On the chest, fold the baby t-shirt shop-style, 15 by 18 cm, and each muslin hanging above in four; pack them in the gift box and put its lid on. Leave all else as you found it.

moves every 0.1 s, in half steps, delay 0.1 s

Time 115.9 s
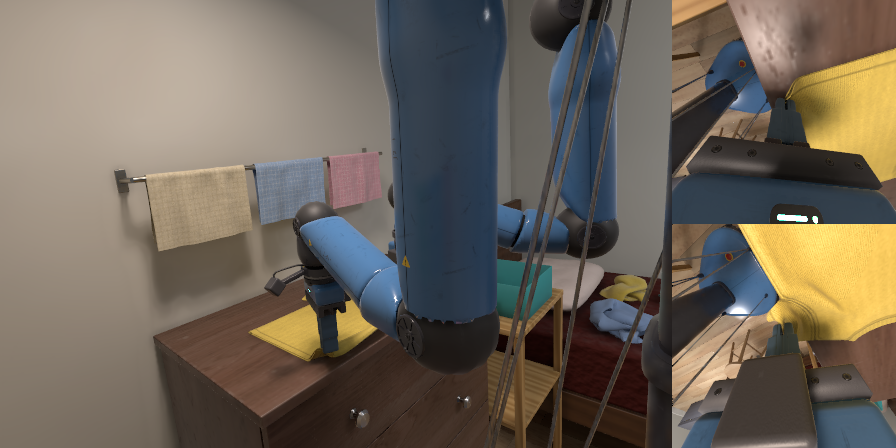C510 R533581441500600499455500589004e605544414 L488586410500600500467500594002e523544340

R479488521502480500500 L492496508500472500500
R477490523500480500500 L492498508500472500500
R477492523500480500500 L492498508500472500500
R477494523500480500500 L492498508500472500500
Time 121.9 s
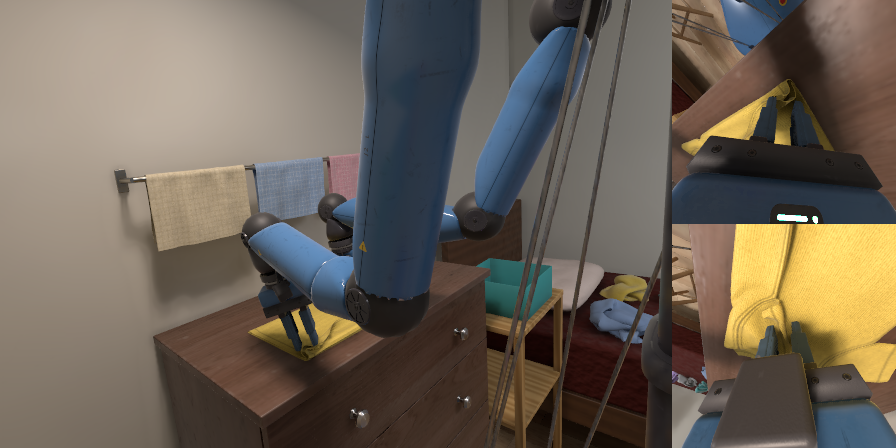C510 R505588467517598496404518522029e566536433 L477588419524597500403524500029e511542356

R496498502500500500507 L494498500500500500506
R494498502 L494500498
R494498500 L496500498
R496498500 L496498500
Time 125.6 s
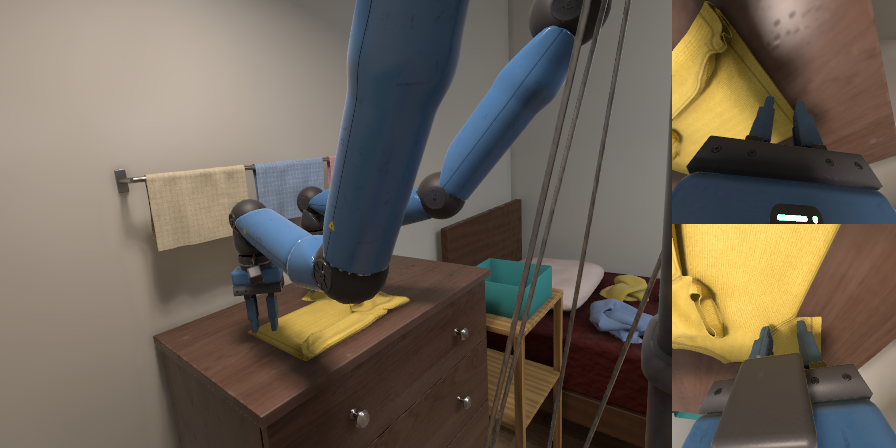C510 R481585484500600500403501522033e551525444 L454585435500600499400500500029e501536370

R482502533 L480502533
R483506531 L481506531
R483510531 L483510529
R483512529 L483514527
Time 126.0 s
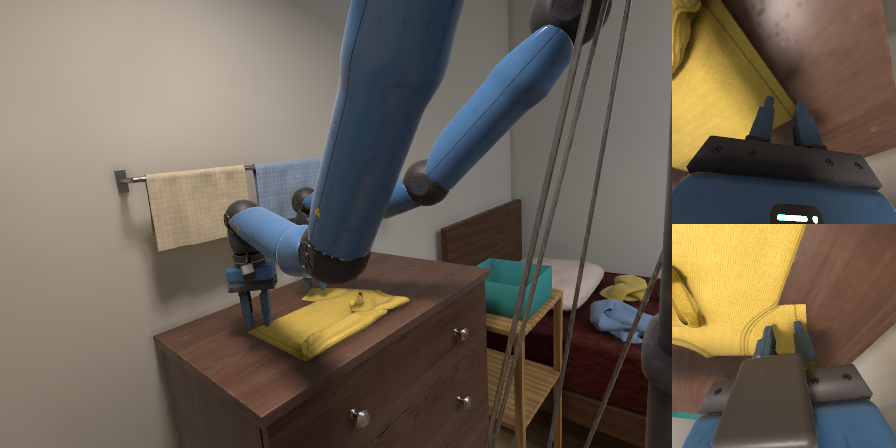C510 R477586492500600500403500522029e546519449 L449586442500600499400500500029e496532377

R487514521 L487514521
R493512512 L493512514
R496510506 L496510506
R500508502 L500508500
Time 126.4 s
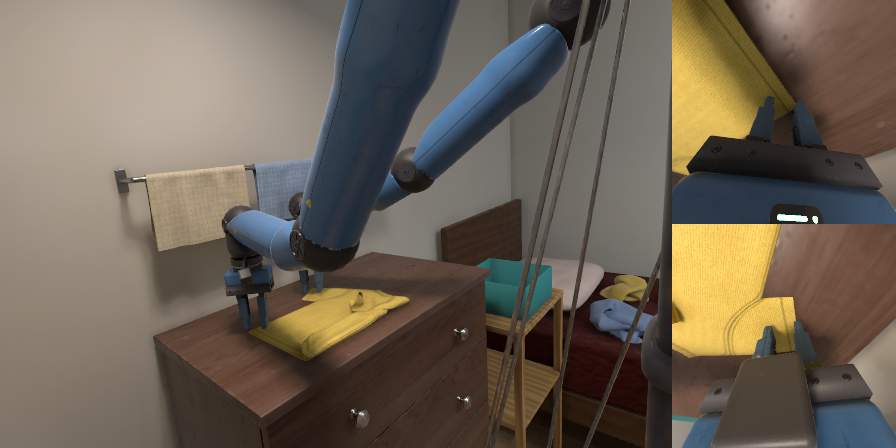C510 R475589496500600500403501522029e541512454 L446589446500600499400500500029e493528381

R500506500 L500508498
R502508498 L502508498
R500508498 L500506500
R500508500 L500506500
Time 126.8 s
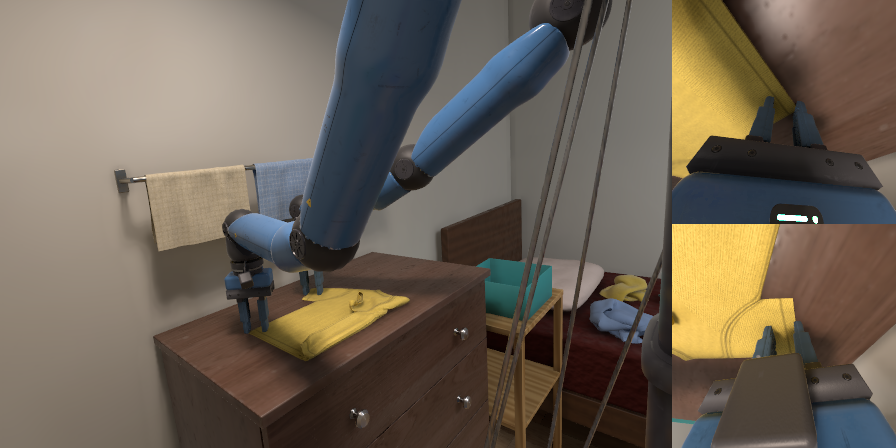C510 R475591496500600500403500522029e540510455 L447591446500600499400500500029e493528382

R500504500500500500497 L500504500
R502506498 L500504500
hold
R500506500498500500496
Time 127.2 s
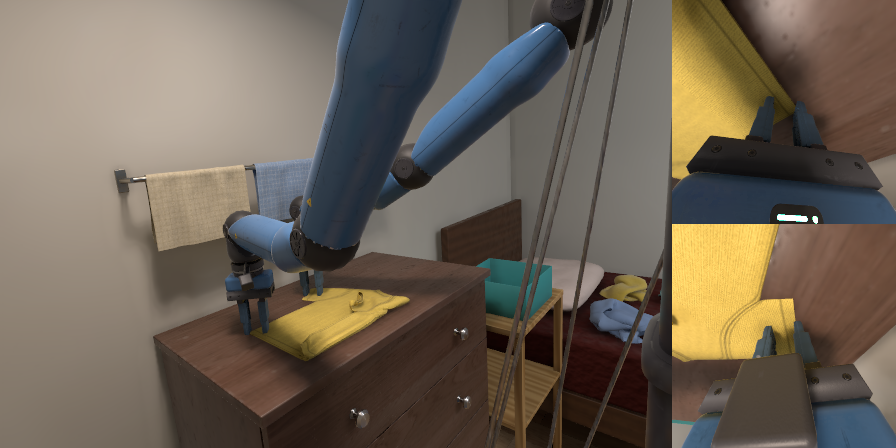C510 R475591496500600500403500522026e539510455 L447592446500600499400500500029e493528382

hold
hold
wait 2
R504506498500500498495 L502502500500500500495
R506506498500500498490 L504504500500500500490
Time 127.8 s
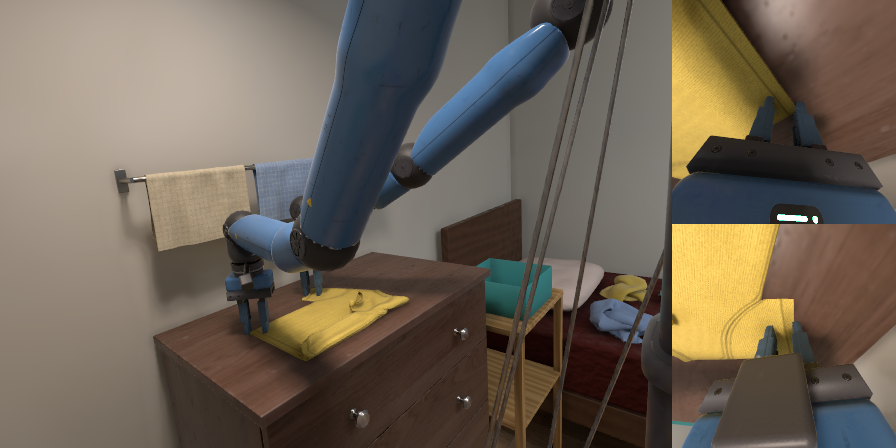C510 R475591496500600499403500522025e539510455 L447592446500600500400500500029e493528382

R506506498 L506504502
R508506498500500500497 L506502500500500500490
R510506498 L508502500
R508506498500500500497 L506504500500500500491
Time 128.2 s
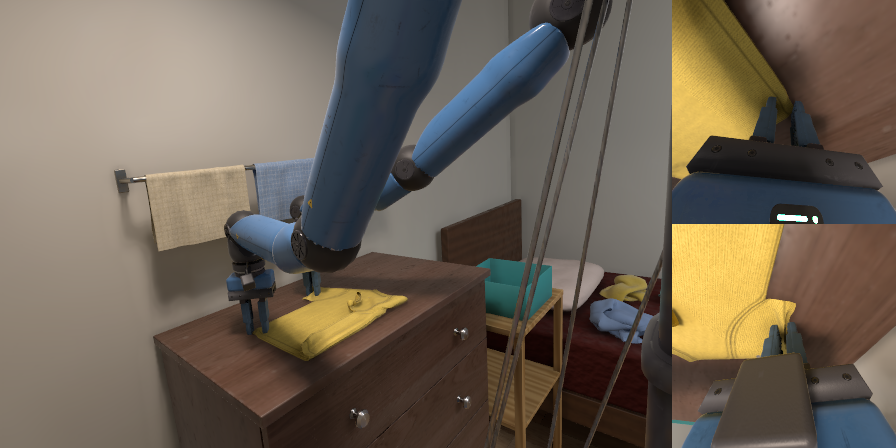C510 R475591496500600500403500522012e540511454 L447592446500600500400500500019e494529381

R508506498 L506504500
R508506498498500498497 L506502500500500500497
L506504500
R506506500 L506504502500500500503
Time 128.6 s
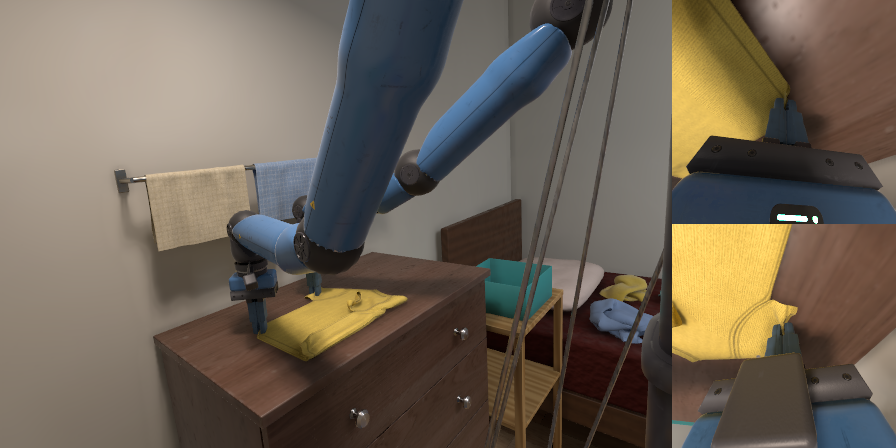C510 R477591495499600500403499522005e542513453 L449591446500600500400500500005e495529381

hold
hold
R504506500500500498490
L502504500500500498495
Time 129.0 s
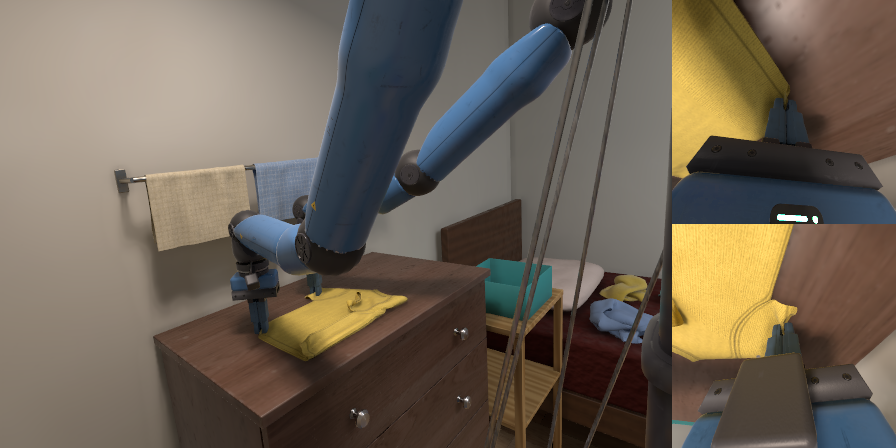C510 R477591495500600500402500522005e542513453 L449592446499600500400499500005e495529381

hold
hold
hold
hold
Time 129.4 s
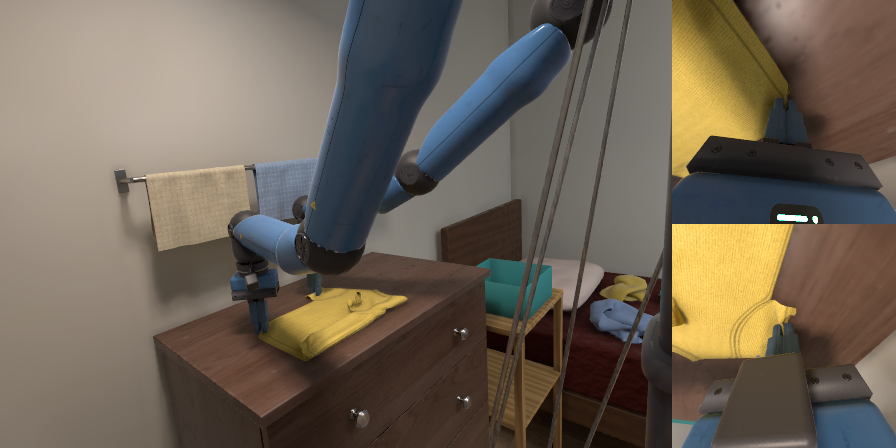C510 R477591495500600500402500522004e542513453 L449592446500600500400500500004e495529381

hold
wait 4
R504500498500504500500 L500500500498502500500
R506494498500506500500 L500496500498506500500
R506490498500506500500 L502494498500510500500
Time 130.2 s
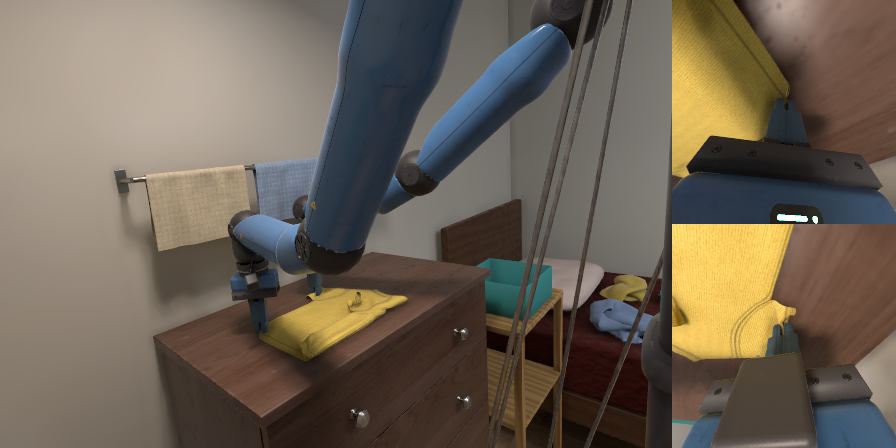C510 R477591495500600500403500523004e543514453 L449591446500600500400500500003e495529381

R506486496500508498500 L504494498500512500500
R506482494500510500500 L504494498500514500500
R508480492500512500500 L502492498500518500500
R512480489500516500500 L504492496500520500500
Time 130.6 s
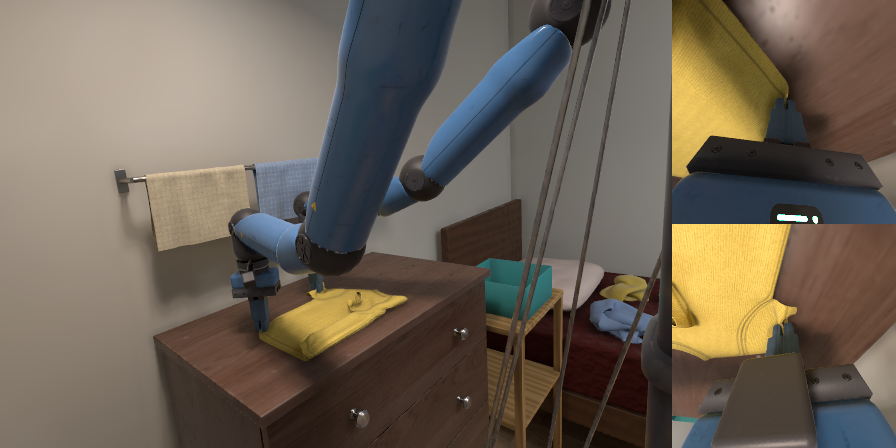C510 R478588495500600500404500529004e545517452 L450590446500600499400500509003e495530380

R511478487500516500500 L504492496500522500500
R513478485500516500500 L506492496500524500500
R513478485500518500500 L506492496502524500500
R517480483502518500500 L506492494504524500500
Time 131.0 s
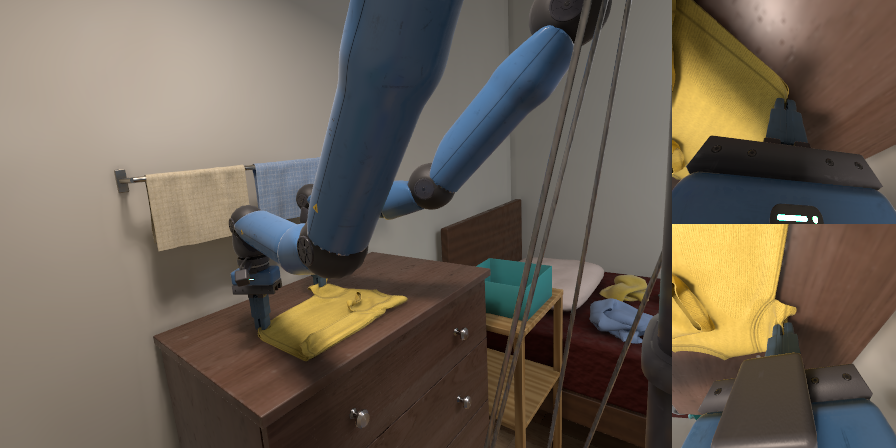C510 R481583492499600500408499540004e549521449 L451589445500600500403500526003e496530379

R517480481506516502500 L506492492508524502500
R519482481510516502500 L506494492510524502500
R519484481510518502500 L508494492510524502500
R519486479510518504500 L508494494510524502500
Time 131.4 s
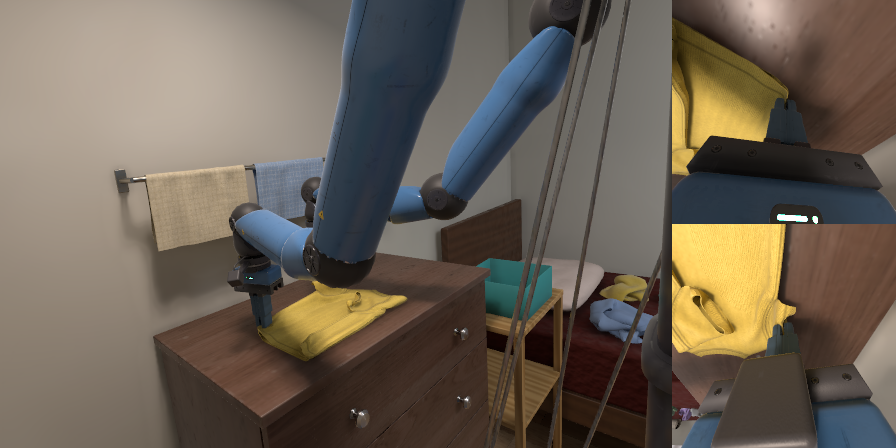C510 R485579488499600505414496552004e554527444 L452587444500600505410498543003e498533375

R521488479512516503500 L508496494512524501500
R523490479514516505500 L506496494514522503500
R521492479514516505500 L508496492514522503500
R521494477514516505500 L508496492514524503500
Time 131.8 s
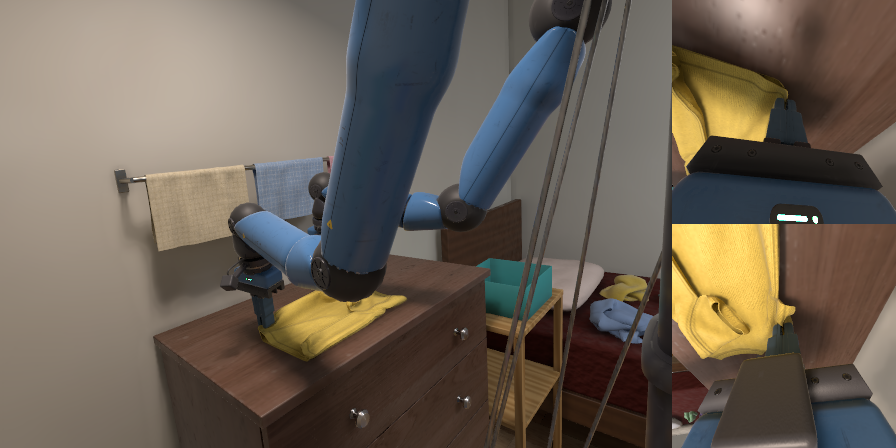C510 R489576484496599515422488562004e561533437 L453586442500599514419491558003e501536370

R523496477514518507500 L508498492516524505500
R523498477514518507500 L508500492516524505500
R523498479514516507500 L508498494516522505500
R521500479516516507500 L508498494516522507500
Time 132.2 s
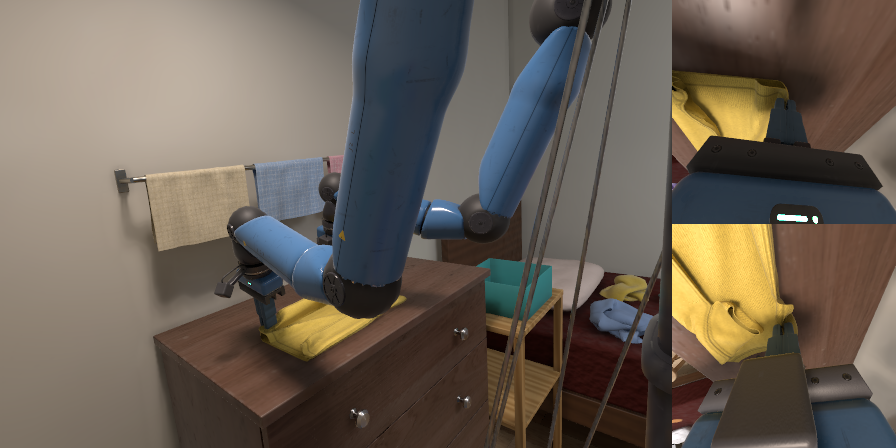C510 R494575479494596526432477569004e569537431 L455586440500597526431481570003e505539363

R521504479516516509500 L508500492516522507500
R521506479514516509500 L508502492516522509500
R521508479514514509500 L508502494516522509500
R521508481517514511500 L508502494516522509500
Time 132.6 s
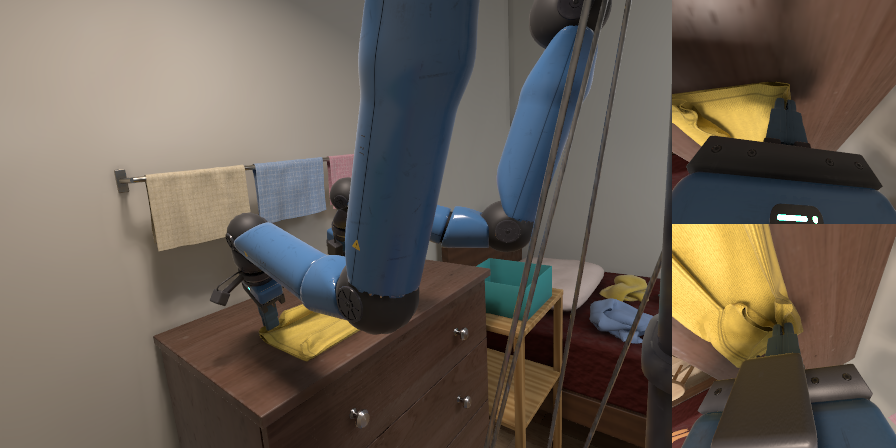C510 R499576474491592538442464573004e577541425 L457586439500593538446468578003e509541357

R519510481515516511500 L506502492516522509500
R517512481515516511500 L506502494515522511500
R517514483515514511500 L506504494515520513500
R517516483513514513500 L506504494515520513500
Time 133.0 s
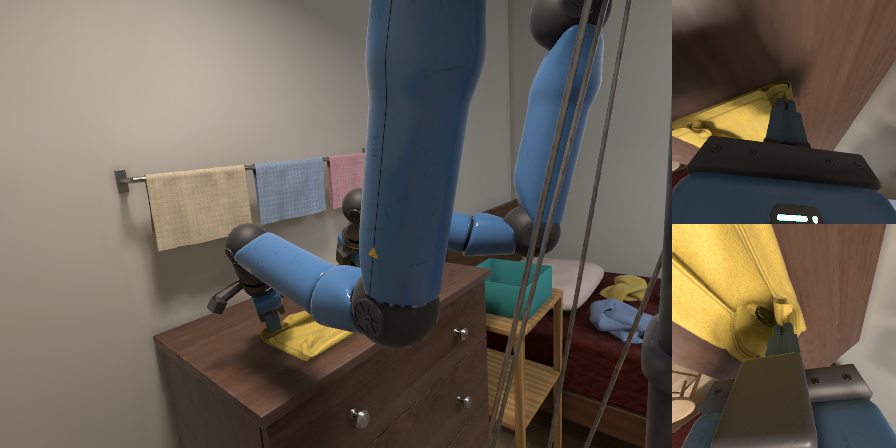C510 R503578470489586550455451575004e586543420 L458586438500587549462455581003e513543351

R515516485511514514500 L506502496515520511500
R513516487511514512500 L506504496513520511500
R513518487511514512500 L504504496513518513500
R512518489509512512500 L504504496511516514500
